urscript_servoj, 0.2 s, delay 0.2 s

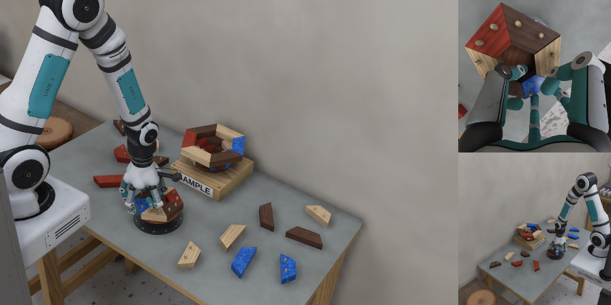R joints 12 23 139 0 18 -159, 393 -71 70, 0 0 -100, -84 55 0, 57, tips 0 -34 150, 26 -8 108, 22 30 148, -22 30 151, -25 -9 108. Torso joints 756. Base. Camera -464 -790 1048, 72 39 -58, 52 -85 8
servoj([0.2108, 0.4011, 2.4176, -0.0006, 0.3210, -2.7710])
rq_move(164)
set_thumb([0.000, -0.034, 0.150])
set_index([0.026, -0.008, 0.108])
set_middle([0.022, 0.030, 0.148])
set_ring([-0.022, 0.030, 0.151])
set_little([-0.025, -0.009, 0.108])
set_torso([0.756])
set_base([0.000, 0.000, 0.0000])

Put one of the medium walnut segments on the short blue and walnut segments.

servoj([0.2124, 0.3708, 2.4225, -0.0006, 0.3463, -2.7727])
rq_move(153)
set_thumb([0.000, -0.039, 0.146])
set_middle([0.023, 0.032, 0.146])
set_ring([-0.024, 0.033, 0.148])
set_little([-0.026, -0.009, 0.109])
